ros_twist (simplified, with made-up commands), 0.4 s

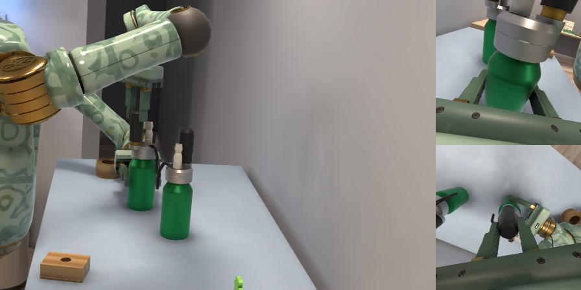R 419 -12 1094, 1 0 -100, -28 96 0, 30. L 444 -14 930, -36 -91 -19, -93 37 0, 65. Base. Camera -405 -1426 1457, 58 77 -25, 81 -58 9

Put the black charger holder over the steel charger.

right_twist: {linear: {x: 0.001, y: -0.002, z: 0.002}, angular: {x: 0.01, y: 0.02, z: -2.24}}
right_gripper: {position: 0.022}
left_twist: {linear: {x: 0.002, y: -0.002, z: 0.000}, angular: {x: 0.00, y: 0.00, z: 0.18}}
left_gripper: {position: 0.055}
cmd_vel: {linear: {x: 0.000, y: 0.000}, angular: {z: 0.000}}
